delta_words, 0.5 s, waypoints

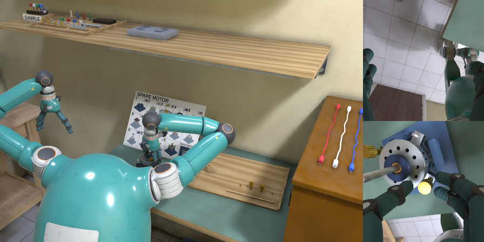R -139 832 1240, -8 95 30, 68 27 -69, 28, tips 0 -23 145, 12 23 147, -12 22 147. L -565 720 1312, 0 100 0, 98 0 -22, 126, tips 0 75 145, 12 -74 147, -12 -74 147. Camera 1815, 0 46 89, 100 0 0

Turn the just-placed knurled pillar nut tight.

R down 1 near 2 tipaway 5 ccw 62 tipright 19 close 7t500504500i500494500m500496500 L right 0
